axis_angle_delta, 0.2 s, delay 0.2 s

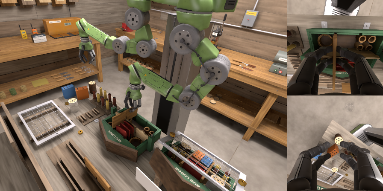R 306 -531 1063, 0 0 -100, -78 63 0, 25, tips 18 -21 146, 18 21 147, -18 21 147, -18 -20 147. L 206 -2 950, 7 0 -100, -26 97 -2, 2, tips 18 8 145, 18 -11 146, -18 -11 145, -18 8 146. Base. Camera 576 656 1581, -46 -68 -57, -85 52 7

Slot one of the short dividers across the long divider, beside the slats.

right position: 0.0 0.0 0.0; gripper: 2.5; thumb: 0.0 0.0 0.0; index: 0.0 0.0 0.0; middle: 0.0 0.0 0.0; ring: 0.0 0.0 0.0
left position: -0.2 0.0 -0.4; rotation: -0.52 0.85 0.01 1.5; gripper: 0.0; thumb: 0.0 -2.3 -1.3; index: 0.0 3.5 -2.2; middle: 0.0 3.5 -2.2; ring: 0.0 -3.3 -2.2
base: 0.0 0.0 0.0
